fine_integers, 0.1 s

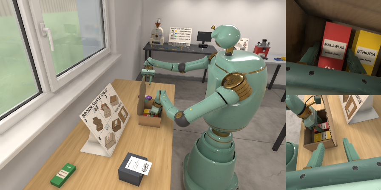R 593 -211 198, 2 81 -59, 100 -2 0, 46. L 524 15 21, 34 0 -94, -1 -100 0, 65. Base. Camera 420 1069 785, 14 -87 -48, -99 -17 3
59340,-21063,19842,-16770,-16378,-8520,4578,52435,1511,2058,-30939,86,-5396,6468,0,0,0

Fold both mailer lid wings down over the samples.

59348,-21057,19831,-16769,-16376,-8518,4578,52271,1574,3000,-30939,87,-5397,6468,1,12,2
